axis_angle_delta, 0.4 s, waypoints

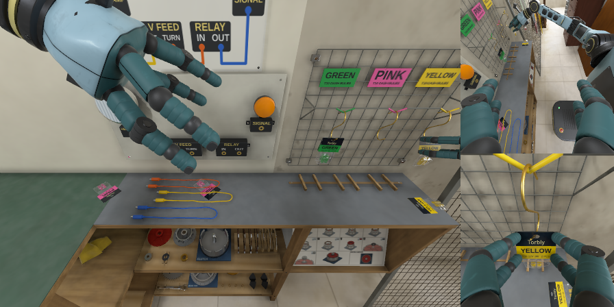R 564 -598 221, 86 1 -51, 1 -100 1, 44, tips 19 -31 131, 19 29 131, -19 28 131, -19 -32 130. L 334 32 429, 8 -77 -63, -100 -2 -9, 112, tips 19 66 131, 19 -66 131, -19 -66 131, -19 66 131. Base. Head 0 37. Camera 140 -2 516, 80 0 -61, 0 -100 0

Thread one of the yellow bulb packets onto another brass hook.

right position: 0.5 0.0 -0.5; rotation: 0.07 -0.97 -0.22 2.3; gripper: 2.9; thumb: 0.0 1.1 -0.2; index: 0.0 -1.3 -0.3; middle: 0.0 -1.3 -0.3; ring: 0.0 0.8 -0.1
left position: 0.0 0.0 0.0; rotation: -0.96 -0.27 0.00 0.1
base: 0.0 0.0 0.0
